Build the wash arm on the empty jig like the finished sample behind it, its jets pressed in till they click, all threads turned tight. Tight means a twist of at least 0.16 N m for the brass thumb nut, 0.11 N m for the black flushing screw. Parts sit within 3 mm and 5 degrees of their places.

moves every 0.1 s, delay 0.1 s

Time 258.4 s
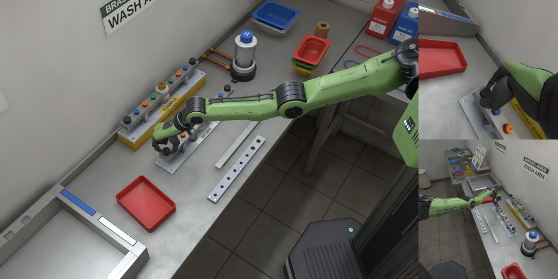C551 R469773460500600500400500509018t516524624i517569625m506545570r489542561e566712462

Rt489508500i510492500
Rt499511499i502490498
Rt508514498i494486496
Rt512515497i492485495
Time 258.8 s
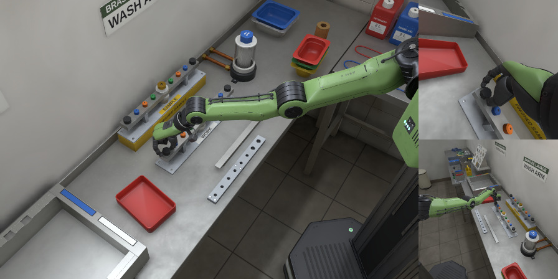C551 R469773460500600500400500509006t500532624i531561625m506545570r489542561e566712462

Rt513509499i493489497
hold
Rt513509498i493489496
Rt513511497i493488495
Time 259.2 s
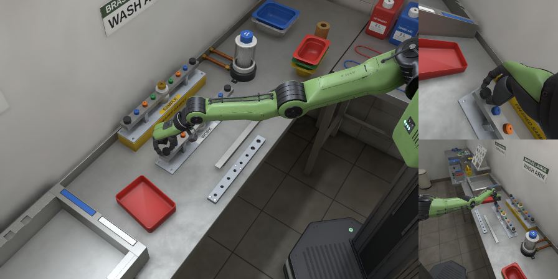C551 R469773460500600500400500509005t504533625i529560626m506545570r489542561e566712462

Rt513512495i492488494
Rt513514495i493487494
Rt512516495i494487495
Rt510517494
